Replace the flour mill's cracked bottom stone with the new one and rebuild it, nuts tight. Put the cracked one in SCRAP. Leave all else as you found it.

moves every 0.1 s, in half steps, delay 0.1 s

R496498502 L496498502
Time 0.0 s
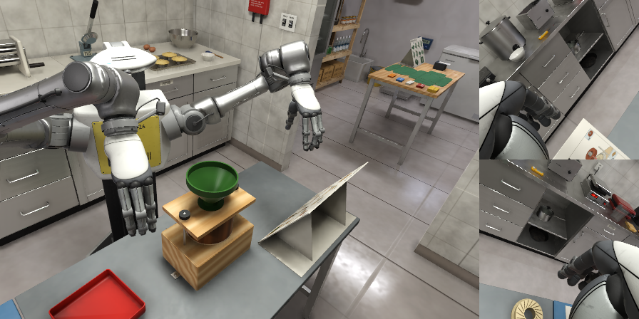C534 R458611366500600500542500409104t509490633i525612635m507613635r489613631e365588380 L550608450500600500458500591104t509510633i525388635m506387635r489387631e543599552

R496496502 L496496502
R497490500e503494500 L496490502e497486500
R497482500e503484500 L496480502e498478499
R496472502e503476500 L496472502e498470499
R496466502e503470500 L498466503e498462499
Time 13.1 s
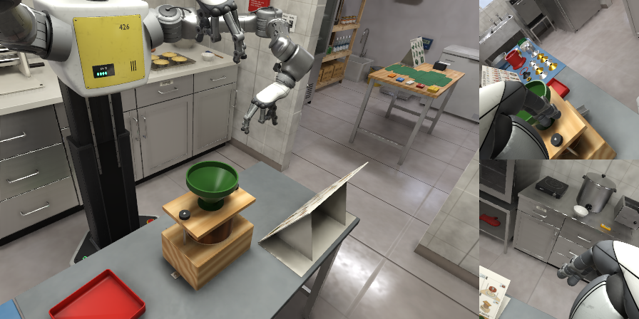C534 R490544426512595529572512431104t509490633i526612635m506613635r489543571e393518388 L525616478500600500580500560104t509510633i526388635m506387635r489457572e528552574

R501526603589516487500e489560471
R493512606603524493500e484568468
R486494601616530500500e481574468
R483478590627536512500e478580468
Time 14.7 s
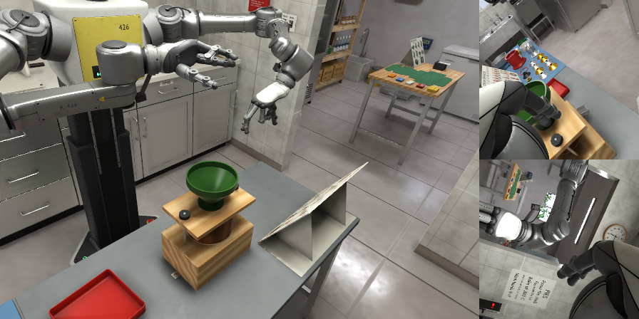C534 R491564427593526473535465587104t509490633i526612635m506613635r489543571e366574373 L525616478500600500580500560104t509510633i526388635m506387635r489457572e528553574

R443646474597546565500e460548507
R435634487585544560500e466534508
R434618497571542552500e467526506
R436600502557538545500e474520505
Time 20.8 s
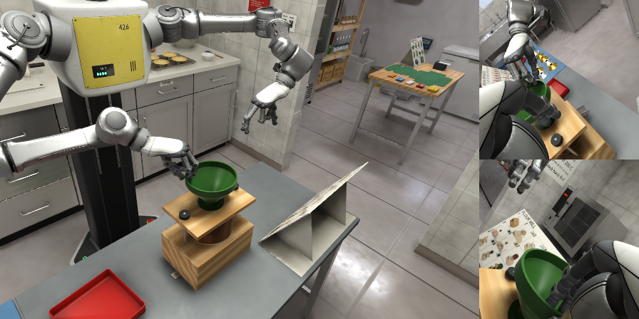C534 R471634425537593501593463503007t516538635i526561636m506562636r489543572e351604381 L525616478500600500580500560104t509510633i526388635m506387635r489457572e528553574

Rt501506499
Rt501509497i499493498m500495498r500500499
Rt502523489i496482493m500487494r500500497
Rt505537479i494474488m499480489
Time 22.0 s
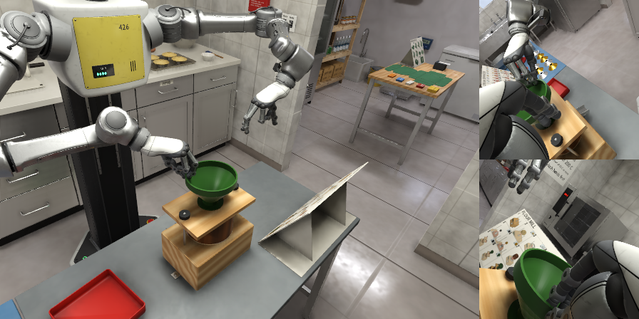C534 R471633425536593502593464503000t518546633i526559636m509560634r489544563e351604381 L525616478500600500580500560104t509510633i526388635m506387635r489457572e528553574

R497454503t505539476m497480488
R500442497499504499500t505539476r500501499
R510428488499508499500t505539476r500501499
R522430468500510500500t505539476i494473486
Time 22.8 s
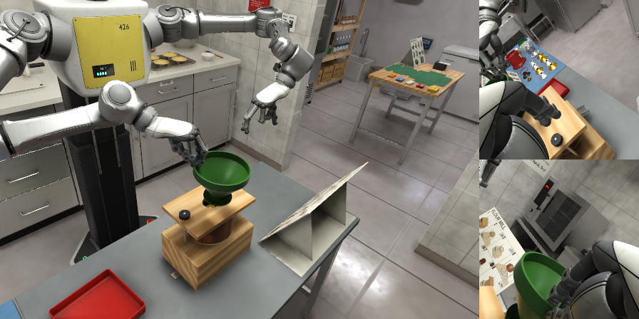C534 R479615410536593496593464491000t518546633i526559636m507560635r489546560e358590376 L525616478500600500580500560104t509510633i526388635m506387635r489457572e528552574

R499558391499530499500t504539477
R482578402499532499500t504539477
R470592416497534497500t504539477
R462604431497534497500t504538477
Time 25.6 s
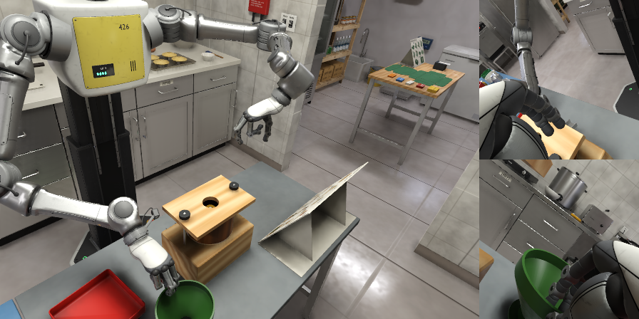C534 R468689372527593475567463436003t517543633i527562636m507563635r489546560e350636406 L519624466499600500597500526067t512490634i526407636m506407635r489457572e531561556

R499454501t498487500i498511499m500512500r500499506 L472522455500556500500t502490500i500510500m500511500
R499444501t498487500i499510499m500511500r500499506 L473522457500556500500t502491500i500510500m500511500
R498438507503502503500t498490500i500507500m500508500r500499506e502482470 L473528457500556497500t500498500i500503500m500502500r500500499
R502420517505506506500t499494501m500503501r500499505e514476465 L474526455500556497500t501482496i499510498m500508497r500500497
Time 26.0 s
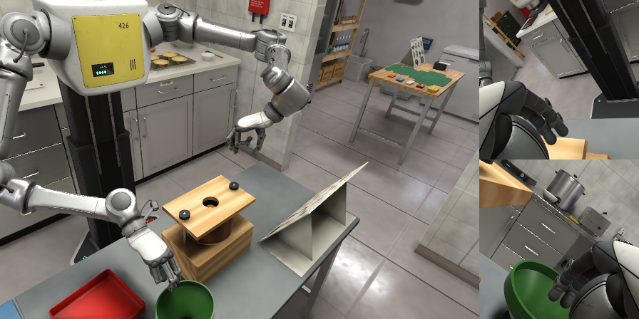C534 R467680373527593475567463436030t515529633i526574635m507576635r489545567e349633404 L514630456499600500599501485042t514479634i526420636m506420635r489457572e529566536

R506410533510510510500e531472468 L476532457501554499500t500501500i500503500m500502500r501500500
R510400554514514515500m500499500e552472476 L477536458500554497500t500500501m500503501r500500501
R512400571519518518500e573478484 L478544465499550499500t500492499i500504500m500504500r500499500
R515404582522518520500e591484494 L484550474499544499500t500501500i500499500m500501500r500500501
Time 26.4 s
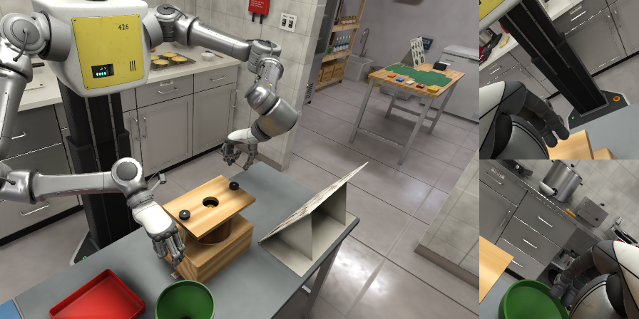C534 R469662380518597481564474428037t514524634i526577635m507577635r489544571e353628398 L509637446499600500585501447036t514475634i526424635m506423635r489457571e523571516

R516412590522518520500e600488504 L489548486499534499500t500502500i500499500m500499500
R514422591521518519500e601492514 L495538494500520497500
R513442584517514515500e590496522 L497522500500510497500i500499500
R511470570511510512500e567502525
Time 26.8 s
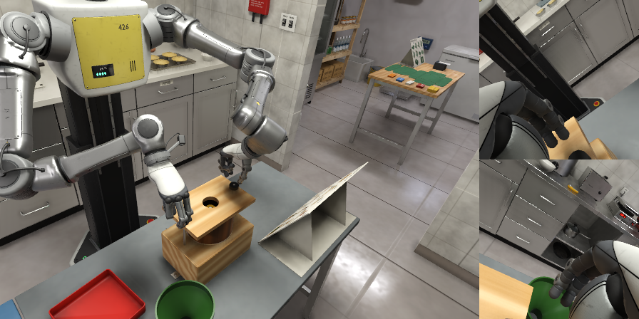C534 R471645398505600495556493417036t514524634i526577635m507577635r489544571e371626398 L507646443500600501572501431034t515474634i526424635m506424635r489457572e518576506

R507498548507506507500e542506521 L498500504
R503520527505504506500 Lr500500499
R500524511
R498514504
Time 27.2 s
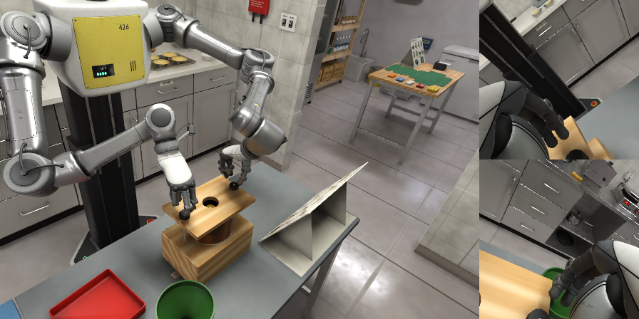C534 R472646407500600499553500415036t514524634i526577635m507577635r489544571e380627403 L507647443500600500571500430035t514475634i526423635m506423635r489457571e517577506

hold
hold
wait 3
R500498503
L500498503
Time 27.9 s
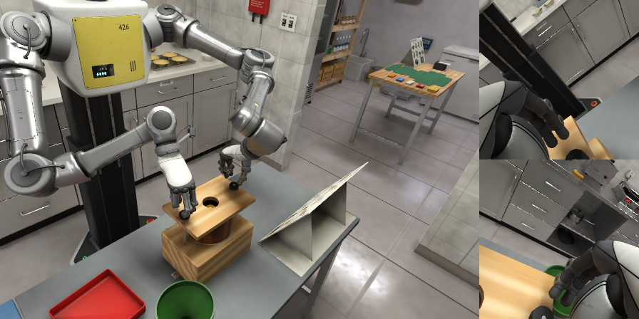C534 R472647407500600500553500415036t514524634i526577635m507577635r489544571e380628403 L507647443500600500571500430035t514475634i526423635m506423635r489457571e517577506

hold
hold
hold
R499508501 L497510500
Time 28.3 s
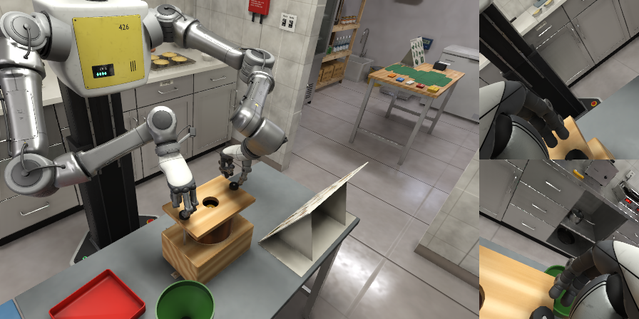C534 R473647407500600500553500415036t514524634i526577635m507577635r489544571e380628404 L507647443500600500571500430035t514475634i526423635m506423635r489457571e517577506

R500520500 L497522500
R500524500 L499526501
R499522501 L499522501
R499518501 L499518501
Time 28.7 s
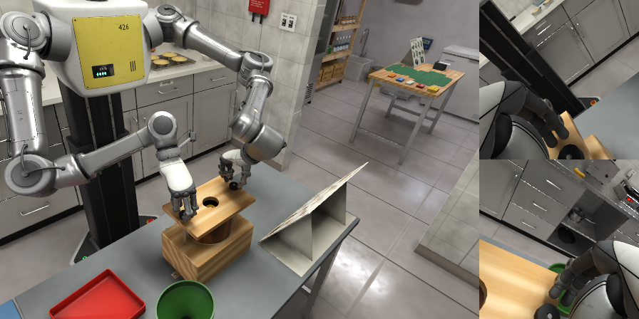C534 R473651407500600500553500415036t514524634i526577635m507577635r489544571e379629404 L507651443500600500572500430035t514475634i526423635m506423635r489457571e516579505

R497514503 L497514503
hold
R499500501 L499502501
hold
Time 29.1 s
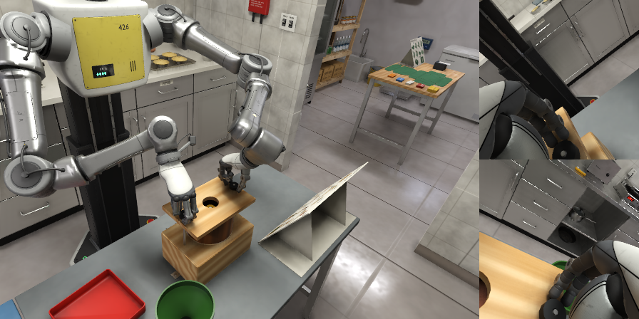C534 R473654407500600500553500415036t514524634i526577635m507577635r489544571e378630405 L507654443500600500571500430035t514475634i526423635m506423635r489457571e516581505

hold
Rt500503500i499499500m500499500 Li500501500m500501500
Rt501506500i499496500m500495500 L497496503500498500500t501496500i500504500m500504500
R499498501501498499500
Rt501505500i500496500m500495500 L500498503500496500500i500504500m500504500
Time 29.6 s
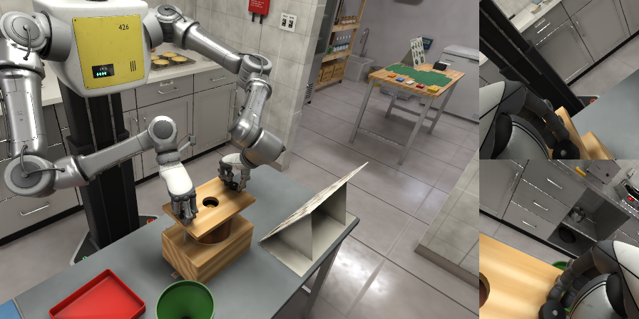C534 R473654407500600500553500415030t515528634i525574635m507574635r489544571e378630405 L507654443500600500572500431031t515473634i526426635m506426635r489457571e516581505

R497498503500494500500t501505500i500496500m500495500 L499498501500494500500t500497500i500504500m500504500
R497498503500488500500t500501500i500501500m500499500 L499498501500488500500i500499500m500504500e500496500
R499500501500466500500t501513496i499494498m500494497r500500499e475482471 L500498503500468500500t500496499i500503499m500502499
R499500501500440500500t502525491i499487496m499488495r500500497 L500498503500442500500t501483495i499510497m500507496r500500498
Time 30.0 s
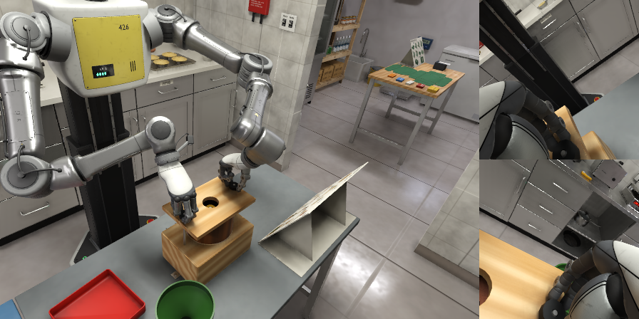C534 R473654407500600500559500419027t515530635i525574635m507572636r489544571e377630404 L507654443500600501577500436027t515471634i526427636m506429636r489457571e516581506

R497500500500412500500t503531488i498485496m499486494 L498498504497412500500t503471490i498516495m500514494r500500497
R499498501501388499500t503533486i498483495m500485494r500500497e436426426 L500498506497388500500t503468488i497517495m500514494r500500497e540506594
R500498506501378499500t503532487m500488495r500500497 L500496506499378501500t503468488i496517495m499515495r500500497
R500498506501378499500t503531487i499482494r500500497 L500496506499376501500t503467487r500500497
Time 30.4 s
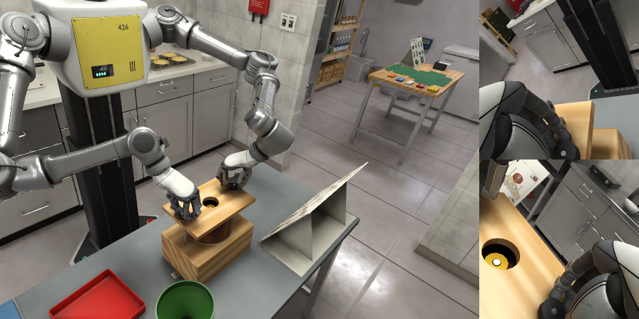C534 R472654406499600499597501474022t516533634i525573635m506569634r489544567e365620392 L508654443501600501600499498023t515469634i527430635m507431634r489457568e522582519

R498498504503384500500t503531487r500500497 L500498506496382501500t503467487r500500497e527492610
R498498504504390502500t503531487r500501497e535404459 L500498506496388501500t503467487r500499497
R497498506504398502500t502531487r500501497 L498498507497396500500t503468487i497517494m500513494r500499497
R497498506503404500500t502530487r500501497 L497498506497404500500t503468487i497518494m500514494r500499497e502516567
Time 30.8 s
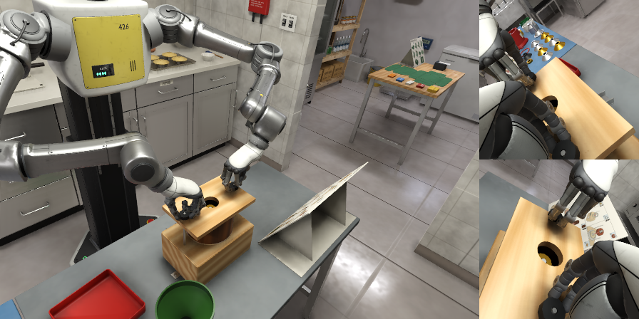C534 R473654406500600499584501554022t516534634i526573635m505569634r489544563e365598380 L508654444501600502569498573022t516468634i526429635m506431635r489456564e528579541

R496498507501406501500t502530487r500501498 L494498505497408500500t503468487
R496498507501404501500t502530488 L493498504497404500500t503468487r500499498
R494498505501400504500t502530488r500501499 L491498503496400498500t503469487
R494498505500392503500t502530488m501488495 L491498503496392498500t503468487r500498499
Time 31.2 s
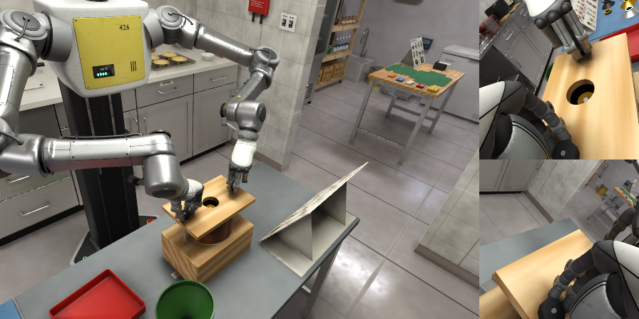C534 R474654406502600500531500595021t516533634i526573635m505569634r489546561e379592380 L508654444499600502507498600022t516468634i526429635m506431635r489455561e527586553

R493498504498384504500t502531487i497482494 L493498501499384499500t503468487
R491498503498378504500t502531487 L493498498499378499500t503469487
R491498503498376504500t502531487e614466560 L493498498500376497500t503469487
R492498500497406503500t502531487e581458542 L493496498500406497500t503468487
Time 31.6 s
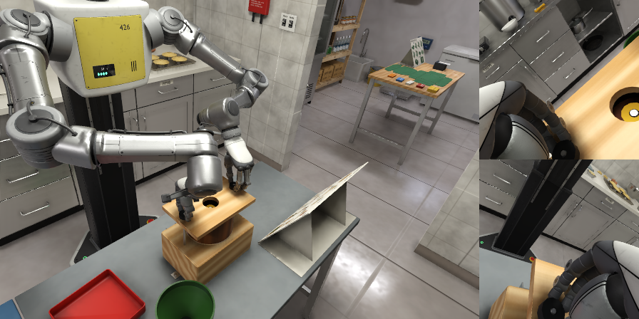C534 R474654407502600501450500587022t516533634i526573635m506569634r489546560e402589389 L508654444498600499430499572022t516468634i526429635m506431635r489453560e518608550

R492498497496456504500t502532487 L493496498502454496500t503468487
R492498497496488504500t502531487 Lt503468487
Rt502531487 Lt503468487
R494498500500500500500t501531487 Lt503468487
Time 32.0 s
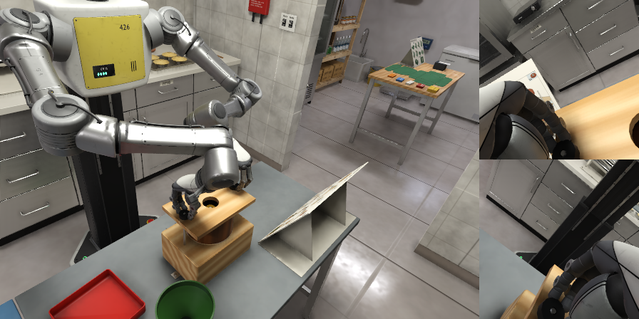C534 R474654407501600501426500567022t516533634i526572635m506569634r489546560e411583394 L507654444500600500412500547022t516468634i526429635m506431635r489453560e512616540

Rt501531487 Lt502468487
R494498500t501531487 Lt502468487
Rt501531487 Lt502468487
Rt501531487 Lt502468487
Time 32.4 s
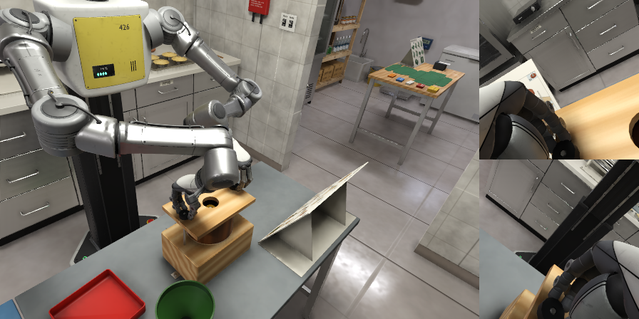C534 R474654407501600501426500567022t516533634i526573635m507569634r489546560e411583394 L507654444500600500412500547022t516468634i526429635m506431635r489453560e512616540

R493498498t500518494i498490497m500493497 Lt501482494i498510497m500508497
R492498497499502501500t500502500i500499500m500499500 L496496498500502500500t500498500i500501500m500501500
R490498495497504503500t500499500i500501500m500501500 L496498498500504500500t500501500i500499500m500499500
R492498497499510501500 L496498498500510500500
R493498496499526501500i500501500m500501500 L496498498500526500500t500500499i500499500m500499500
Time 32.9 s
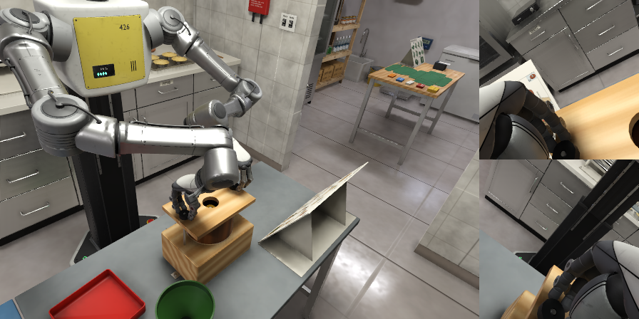C534 R474654407500600501427500568025t515530634i526573635m506570635r489546560e411583393 L507654444500600500412500548025t515470634i526428636m506430635r489453560e513615540

R493498496500554500500t500500499i500501500m500501500 L497498500500554500500i500499500m500499500
R494500497499584499500t500498499i500503500m500504500e443508463 L496498501500584500500t500503500i500496500m500496500
R493500498499606499500 L497498503500604500500t499503500i500497500m500496500
R494498500500616500500i500501500 L498498504500614503500i500499500m500497499e548404554
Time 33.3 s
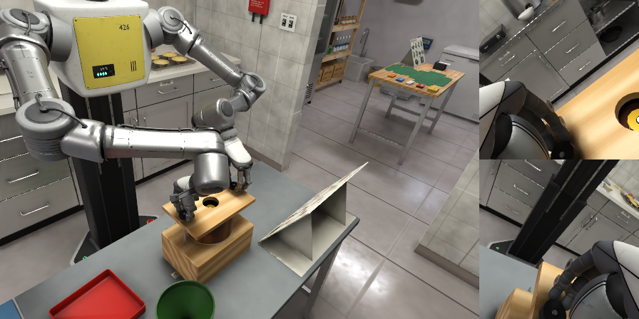C534 R474654407500600500456500590029t515529633i526575635m506572635r489546560e404585389 L507654444501600501436500577029t515472633i526426636m505427635r489453560e517609548

R494496500501616499500i500499500r500500501 L501496504500616503500m500499500r500501503
R494498500503612497500t500498501r500499504 L503494503497612503500m501500500r500503506
R496498501502602496500r500499506e409502471 L503496500497600503500i499500500r500503507
R496498501502594496500m500501501r500499506 L504496499498590504500t500500501r500501506
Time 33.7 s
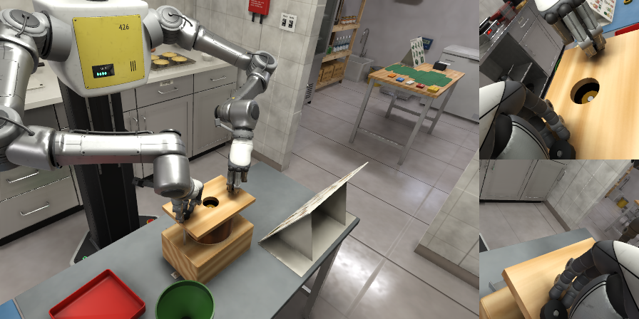C534 R473654407498600499535502594032t515527633i526576635m506574635r489546562e382586379 L507655444501600501513498599033t515474633i526425636m506424635r489455563e527588554

R496498501500592497500i500500501r500499505e431512488 L503496500500590503500r500500504e506456437
R496500504500594497500r500498505e438542501 L500494500501594501500r500500503e493504432
R498498507502598496500r500499503 L496494501501598501500
R498498507500606497500 L494494500503606503500
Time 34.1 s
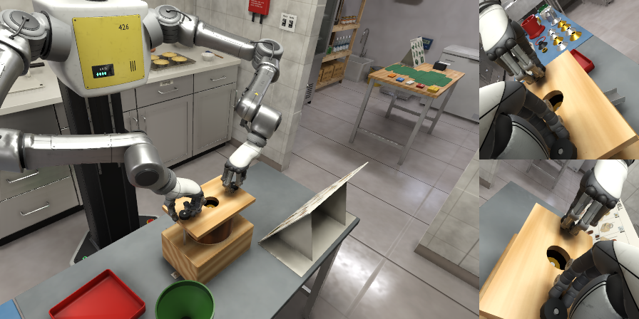C534 R473654406498600499586502551034t514526634i526576636m506575635r489544569e368589376 L508654444502600500571499570034t514474634i525424636m506425635r489456570e529578544

R498498507499614496500r500500501 L496496498503616503500
R500498503497620497500 L496496498501620501500e463508367
R500498503497622497500 L496498498503622500500
R501496504496622498500 L497496500504620499500r500500501
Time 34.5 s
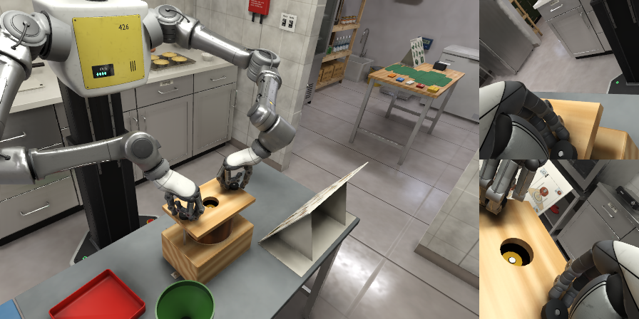C534 R473654407499600501596502473034t514526634i526575636m506575635r489543571e364608384 L508654444500600498600500497033t514474634i525424636m506425635r489456571e524581523

R501496504496612498500 L496498501504610499500e453494401
R500496506497570500500 L497496503503568497500
L497496503503526497500
hold
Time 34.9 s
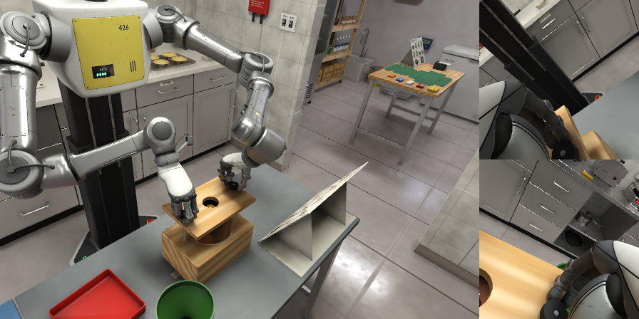C534 R473654407501600501554501416034t514526634i526575636m506575635r489543571e377623397 L508654443499600499573500432033t514474634i525424636m506425635r489456572e517580506

hold
Rt500502500i500497500m500498500 Lt501497500i500503500m500501500
Rt501505500i500494500m500495500 L499498501500498500500t501494500i500505500m500504500
Ri500494500m500495500 Li500505500
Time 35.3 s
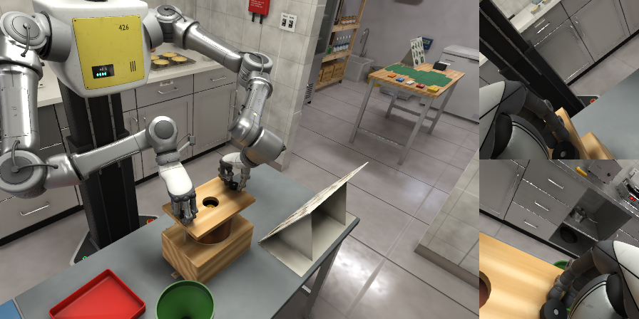C534 R473654407500600501553500415033t515526634i526575636m506575635r489543571e378623398 L507654443500600500572500430032t515474634i525425636m506425635r489456572e516580505

R500498503500498500500t501504501i500499500m500495500 L500498503500496500500t500499500m500504500
R500498503500494500500t500501500i499497499m500499499 L498498504500494500500t500499499i500502499m501500500
R497498503500486500500t501508498i499493498m500496498r500500499 L498500504500488500500t501491498i499505499m500503499r500500499
R497498503500466500500t501515495i499489497m500492496r500500497 L500500503500468500500t502482495i499509497m500506497r500500497
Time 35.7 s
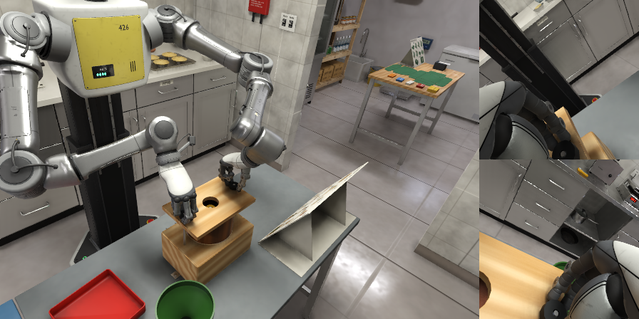C534 R473654407500600500555500416026t515529635i526572636m506572636r489543571e378622397 L507654443500600500574500432027t515472635i526428636m507428635r489456572e516580506

R499498501500440500500t501514496i499490497m500492497 L500498503500440500500t502476493i499511497m499509497
R499498501500412500500t501515495i498489497m500492497r500500497e439442445 L498498504500410500500t502478493r500500497e529504563
R497498503500390500500t501518495m500492497r500500497 L498498504499390499500t502479493i498511497r500500497
R497496503501378499500t501520494i498489497m500491497r500500497 L498498507497380500500t502479493r500500497
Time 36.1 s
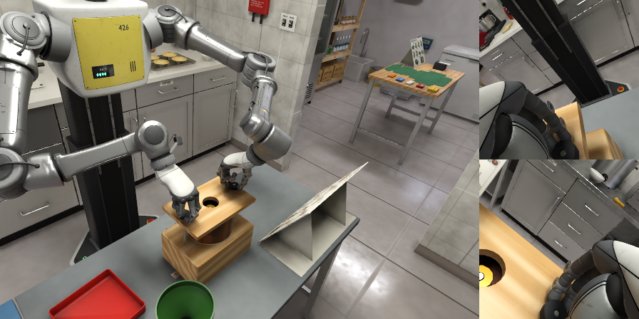C534 R473654407499600500583501445024t515531634i526571635m506570635r489543568e369616390 L508654443501600501594500467023t515469634i526429635m506430634r489456568e520581514

R497496503503378497500t501520494r500500497 L498498507497378503500t502479493r500500497e535498616
R497496500503388497500t501519494r500501497 L498498507497386503500t502479493r500500497
R497498500504396499500t501519494r500501497 L500498506497394500500t502479494r500499497
R497498500503404500500t501519494r500501497 L497498506497402500500t502479494r500499497
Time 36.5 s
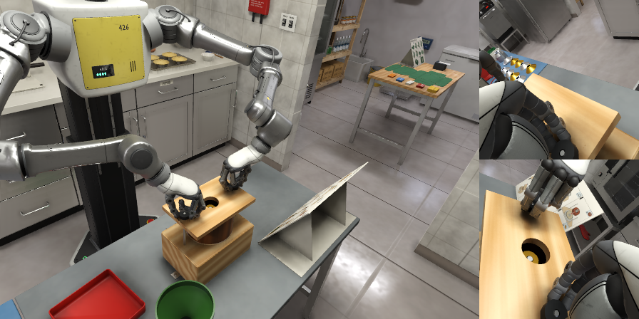C534 R473654407499600499596501527023t515531634i526571635m506571635r489544564e364595378 L508654444501600501587499549023t515469634i526429635m506430635r489456564e528579536

R499496499503410500500t501519494r500501498 L497498506497408500500t501480494i498512497e504506562
R499496501501410501500t501519494r500501498 L496498504497412500500t501480494r500499498
R499496501501406501500t501519494r500501499 L493498504497410500500t501481494
R499496501501402501500t501519494r500501499 L491498503497402500500t501481494r499499499e472600535
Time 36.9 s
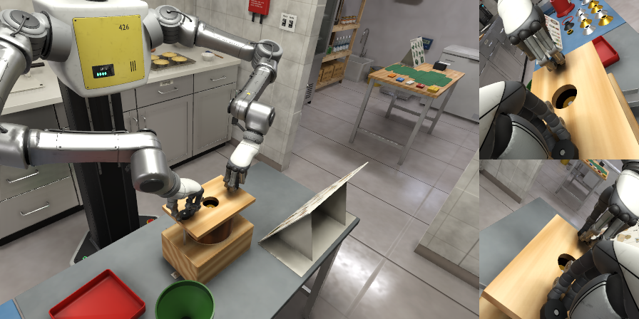C534 R473654407500600499559501581023t515532634i526571636m506571635r489545561e376583376 L508654444500600502537498593023t516468634i526428636m506429635r489455561e529580550

R499496501501396501500t501519494 L493498501496394498500t501480494m501509497
R499496501500386503500t501518494 L493498501497386497500t501480494r500499500
R500496503499380501500t500519494 L494498500499380499500t501480493
R500498503499376501500t500519494e616488567 L493498498499376499500t501480493e450588418
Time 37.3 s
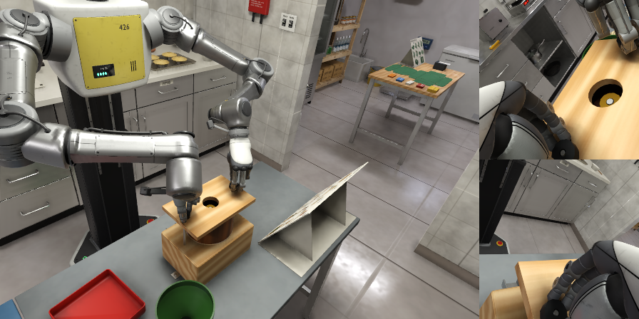C534 R473654407501600500487500599023t515531634i526571636m506571635r489546560e395584384 L507654444499600501464499593023t515468634i526428636m507429635r489454560e522601554

R497496503499394501500t500519494 L493498498500394497500t501480493
R499496501498440504500t500519494i498488497 L494498500502440496500t501480494
R499496501497480503500t500519494 Lt501480494
Rt500519494 Lt501480494
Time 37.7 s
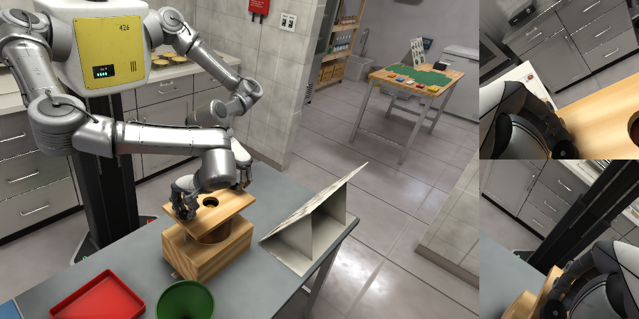C534 R474654407500600501427500568023t515531634i526571636m506571635r489546560e411583393 L507654444499600499412500548023t515469634i526429636m507429635r489453560e513615541

Rt500519494 Lt501480494
Rt500519494 Lt501480494
Rt500516495i499490497m500492497 Lt501483495i498510497m499507497
Rt500507498i499496499m500497499 Lt500493498i499504499m500503499
R496496501500502500500t500499500i499500500m500501500 L497498500500502500500t500501500i500499500m501500500
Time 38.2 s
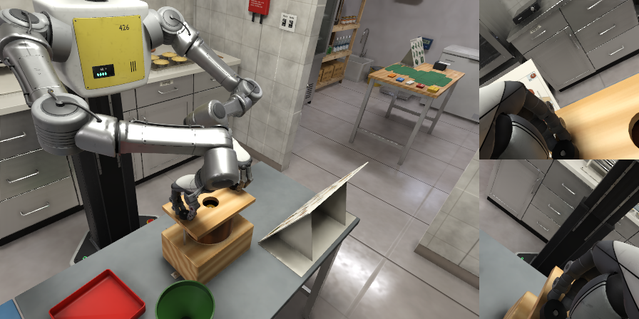C534 R474654407500600500426500567024t515531634i526571636m506571635r489546560e412582393 L507654444500600500412500547024t515469634i526429636m507429635r489453560e513615540

R496498501500506500500i500501500 L497498500500506500500m501499500
R497498500500514500500i500501500 L497498500500512500500i500499500m500499500
R497498500500538500500t500500499i500501500m500501500 L497498500500538500500t500500499i500499500m500499500
R496498501500566500500t500498500i500502500m500502500e461506473 L497498500500568500500t500502500i500498500m500498500e532456552
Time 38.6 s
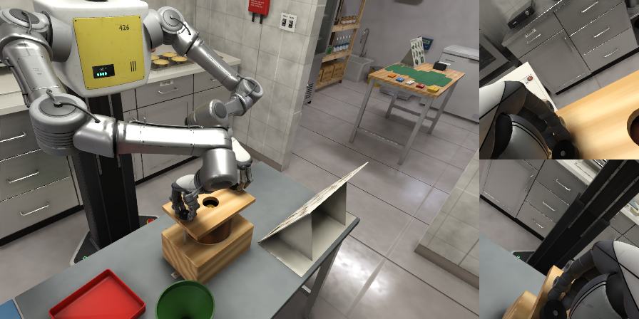C534 R474654407500600500431500573027t515529634i526573636m506572635r489546560e411583393 L507654444500600500416500554028t515471634i526427636m507427635r489453560e514614541

R496498501500592497500t499497500i500503500m500503500 L500498503500592500500t499503500i500497500m500497500
R494498500500610497500 L498496504499610501500
R493498498501616499500r500499502e395510450 L498496504499616501500m500499500r500501503
R493498498501616499500r500499506 L500496503499616501500r500502506
